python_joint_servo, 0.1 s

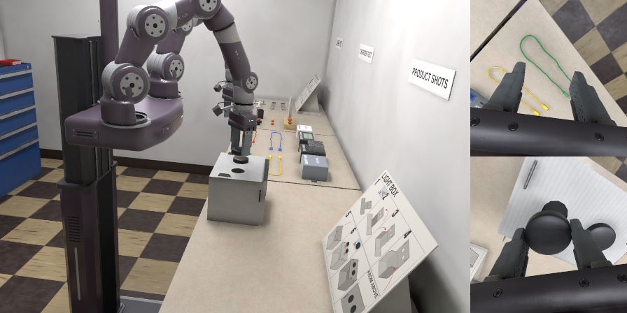R joints -37 23 30 98 -1 29 0, 358 37 247, 0 -1 -100, -62 78 -1, 54. L joints 56 17 42 89 0 31 -17, 271 502 242, 1 0 -100, -63 78 0, 58. Torso joints 832. Base. Camera 454 -1194 651, -9 94 -33, 99 11 7
right.servo_j([-0.651, 0.403, 0.515, 1.711, -0.017, 0.513, -0.006])
right.gripper.move(0.054)
left.servo_j([0.980, 0.301, 0.730, 1.554, 0.009, 0.548, -0.305])
left.gripper.move(0.058)
torso.move(0.832)
base.move(0.000, 0.000, 0.000)

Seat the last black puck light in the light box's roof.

right.servo_j([-0.672, 0.420, 0.514, 1.695, -0.005, 0.513, -0.002])
right.gripper.move(0.049)
left.servo_j([0.980, 0.300, 0.730, 1.555, 0.010, 0.548, -0.305])
